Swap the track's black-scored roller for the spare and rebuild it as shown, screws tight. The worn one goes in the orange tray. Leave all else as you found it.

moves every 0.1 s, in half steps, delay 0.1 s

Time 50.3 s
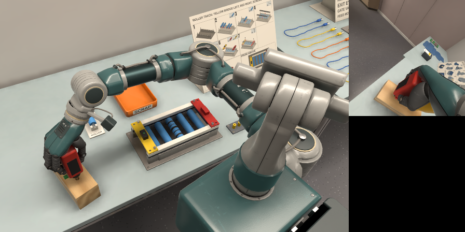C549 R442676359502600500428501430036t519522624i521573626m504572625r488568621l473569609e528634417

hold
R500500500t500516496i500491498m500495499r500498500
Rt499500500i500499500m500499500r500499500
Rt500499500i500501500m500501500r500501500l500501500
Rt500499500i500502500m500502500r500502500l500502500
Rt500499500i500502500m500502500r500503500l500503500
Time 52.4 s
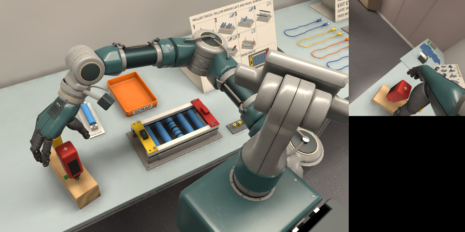C549 R442656359502600500428501431096t515488623i521605624m504606625r487607622l472603603e527623415

R500464496l500502499
R498482498
hold
hold
hold
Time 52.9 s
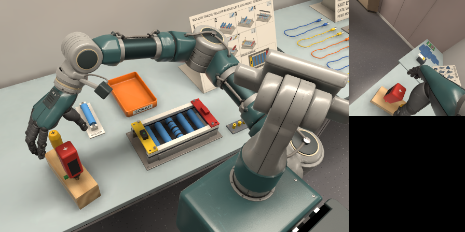C549 R441651359502600500428502431096t515488623i521605624m504606625r487607622l472605602e527621414

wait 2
Rr500499500
Ri501500500m501500500r500485501l500495503
Ri502500500m502500500r501451490l502471507
Rr502440465l506442492
Rr502455449l507442462
Rm501500500r502482461l504470455
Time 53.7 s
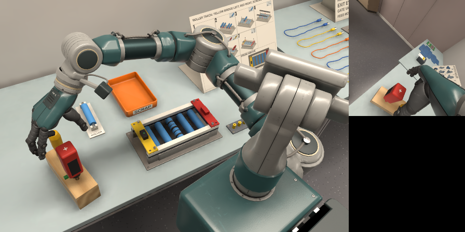C549 R441651359502600500428502431096t515488623i523605624m506606625r489543588l478545592e527621414

Rr501497483l500494468
Rr500500496l500500490
Rr500501495l501500496
R502500498t500508502i501495501m500498500
R518500508t500514502i501488501m500492500l500501498
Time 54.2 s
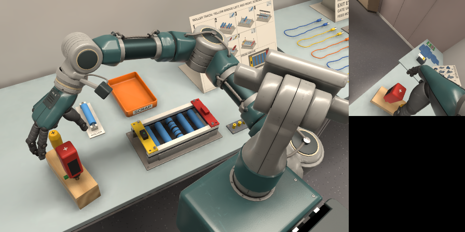C549 R441651359502600500428502431096t515490623i523604624m506606625r490540567l479539560e527621414

R538500524500502500500t500516501i500485501m500488500
R562502542500504500500t500512500i500487500m500488500e564502536
R578504556500506500500t500510500i500488500m500488500
R588502562502506500500t500512500i500488500m500488500
R590502564502506500500t500514500i500488500m500488500
